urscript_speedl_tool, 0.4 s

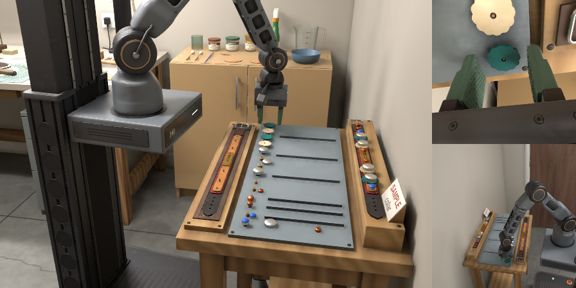R 162 499 1309, 0 100 0, -98 0 19, 48. Base. Camera 528, 0 41 91, 100 1 0

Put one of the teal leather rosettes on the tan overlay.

speedl(in_tool([0.000, -0.001, 0.027, 0.00, 0.00, 0.00]), a=5)
rq_move(126)
set_base([0.000, 0.000, 0.000])
